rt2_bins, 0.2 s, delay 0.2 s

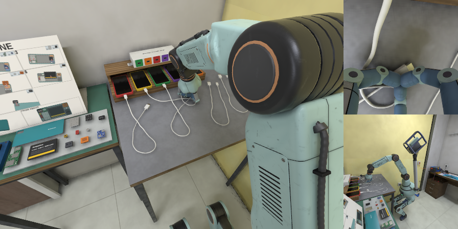R 565 -118 7, 19 -33 -93, -50 -84 20, 0, tips 0 -8 128, 6 3 127, -6 3 128. Base. Head -22 47. Camera 96 180 466, 63 -26 -73, -38 -92 0

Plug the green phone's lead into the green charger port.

0 128 127 129 128 128 127 239 128 127 129 128 128 128 128 128 128 128 128 128 128 128
